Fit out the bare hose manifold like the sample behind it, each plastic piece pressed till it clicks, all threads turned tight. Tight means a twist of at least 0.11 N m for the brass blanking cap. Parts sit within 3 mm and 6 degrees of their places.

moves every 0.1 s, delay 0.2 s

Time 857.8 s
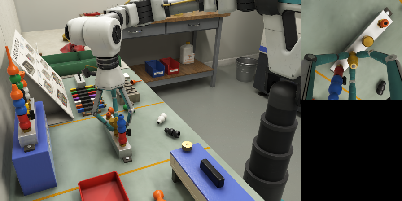C528 R473612416502600503582496558029t500481698i518511698m482512698e492539500

R501493500m501499501
R502481500t500501500
R502465500500497500500
R504450501501494499500
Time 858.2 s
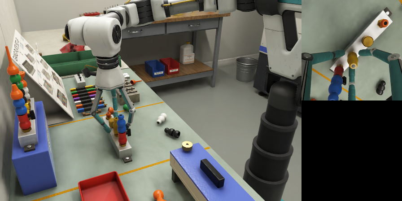C528 R473611416503600503582496558037t500475699i521512699m478513699e492539500

R512451509503482497500e497475502
R525465521505467495500e499481510
R538486534506454493500
R548502544507447491500
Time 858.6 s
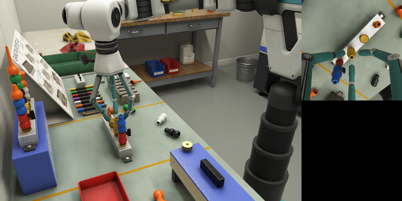C528 R474598417503600505575494566037t500476699i521512699m479512700e491532501

R553512549507445489500
R555518551506446487500
R555522551506447485500
R554525550505447484500
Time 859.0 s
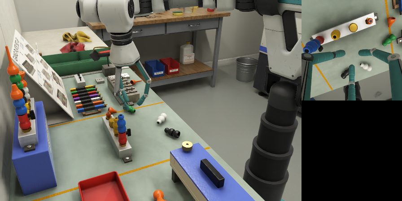C528 R488598431507599515529484594036t500476699i521512699m479512700e493533510

R550526546504449483500
R542525538503455484500
R531522528503463486500
R521518517502473489500
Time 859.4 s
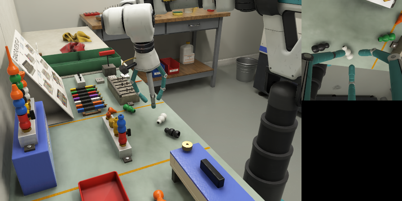C528 R505606447512596525472479594036t500476699i521512699m479512700e495536518

R512512509502482493500
R506506504501490496500
hold
hold
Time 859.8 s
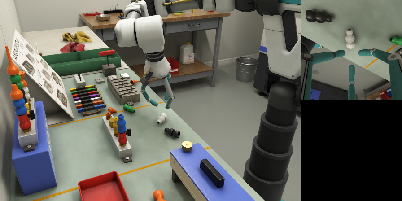C528 R511612453514594531444482581036t500476699i521512699m479512700e496539519

hold
hold
R502508499
R502516499
R502522499
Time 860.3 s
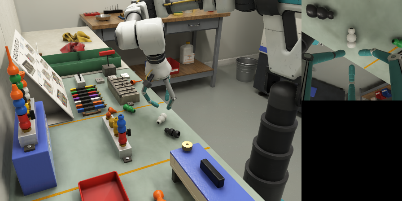C528 R512612453514594531442483579036t500476699i521512699m479512700e496539519

R501522499
R501518500
R502515500t500502500i498499500m503498500
R501510499t500505500i496498500m504497500
